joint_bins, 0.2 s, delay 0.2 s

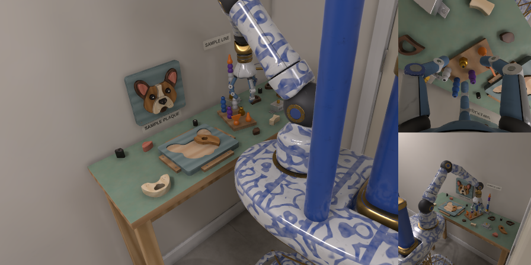R joints 0 39 -44 101 33 54 -152, 455 -248 107, -1 0 -100, -7 100 0, 67, tips 0 -42 147, 35 21 146, -36 21 146. Torso joints 579. Base. Camera -245 599 622, 66 -54 -52, -68 -72 -12

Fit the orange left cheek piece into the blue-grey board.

154 148 127 93 136 145 124 120 128 128 128 128 128 128 128 128 128 129 128 128 128
